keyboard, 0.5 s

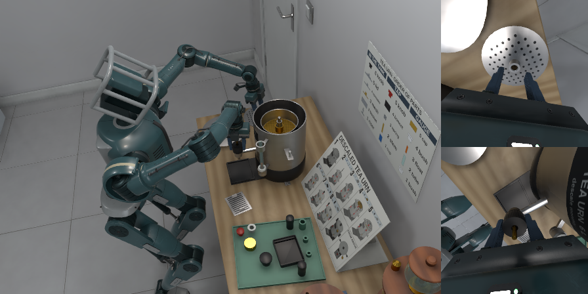R -74 1272 1229, -1 100 0, 99 1 -13, 43. L 31 1385 1581, 15 98 -9, 52 -1 85, 44. Base. Camera 1432, -8 71 69, 99 11 0

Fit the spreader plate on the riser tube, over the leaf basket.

R> x10 L> a1 f24 s1
